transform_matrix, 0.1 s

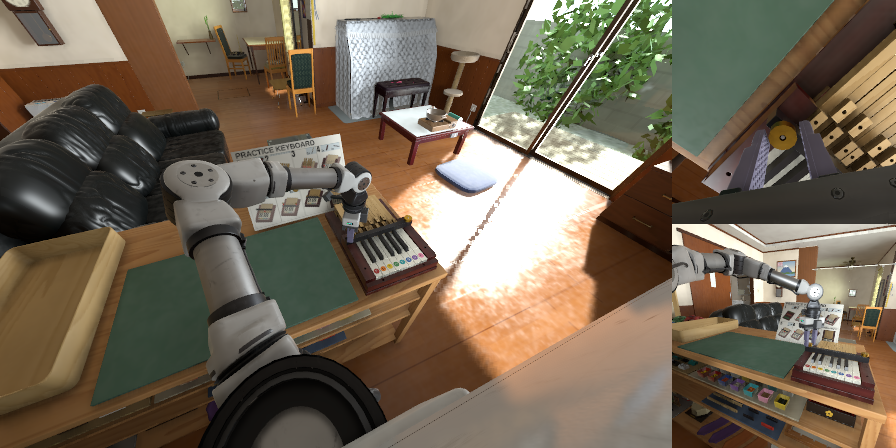R 684 -257 103, 0 1 -100, 84 -55 -1, 34. Base. Camera 245 -29 663, 65 -25 -72, -37 -93 0
matrix: 0.547 0.837 -0.004 0.684 0.837 -0.547 0.007 -0.257 0.004 -0.007 -1.000 0.103; gripper: 0.034
base: 0.000 0.000 0.000

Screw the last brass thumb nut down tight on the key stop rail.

matrix: 0.548 0.836 -0.006 0.684 0.836 -0.548 0.008 -0.257 0.004 -0.009 -1.000 0.103; gripper: 0.022
